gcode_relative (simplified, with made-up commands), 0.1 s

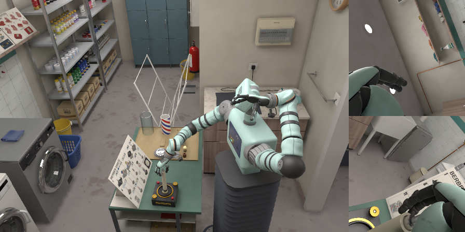R 486 -65 1094, -1 0 -100, 97 26 -1, 31, tips 12 16 104, 20 59 105, 6 60 105. L 156 258 1711, 81 54 -21, -58 69 -44, 81, tips 13 10 103, 18 -89 104, 3 -90 105. Base. Camera 548 1127 2340, -11 -81 -57, -98 17 -6

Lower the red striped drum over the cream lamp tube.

T1 G91 G1 X0.0 Y0.0 Z0.0 A0.0 B0.0 C0.0 S34.0
